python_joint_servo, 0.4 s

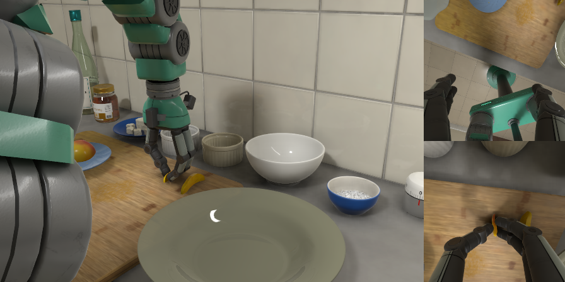R joints 41 9 -25 17 45 26 99, 626 -317 35, 0 0 -100, -54 -84 0, 3, tips 0 -10 145, 12 9 146, -12 11 146. L joints -29 3 -2 19 5 32 96, 435 -31 250, 0 0 -100, -40 -91 0, 126, tips 0 75 145, 12 -74 147, -12 -74 147. Camera -93 -395 377, 93 -1 -37, -2 -100 -3
right.servo_j([0.709, 0.151, -0.436, 0.298, 0.778, 0.458, 1.724])
right.gripper.move(0.003)
right.move_thumb(0.000, -0.010, 0.145)
right.move_index(0.012, 0.009, 0.146)
right.move_middle(-0.012, 0.011, 0.146)
left.servo_j([-0.501, 0.053, -0.041, 0.325, 0.082, 0.561, 1.678])
left.gripper.move(0.126)
left.move_thumb(0.000, 0.075, 0.145)
left.move_index(0.012, -0.074, 0.147)
left.move_middle(-0.012, -0.074, 0.147)

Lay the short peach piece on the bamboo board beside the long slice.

right.gripper.move(0.015)
right.move_thumb(0.000, -0.017, 0.146)
right.move_index(0.012, 0.016, 0.147)
right.move_middle(-0.012, 0.015, 0.147)
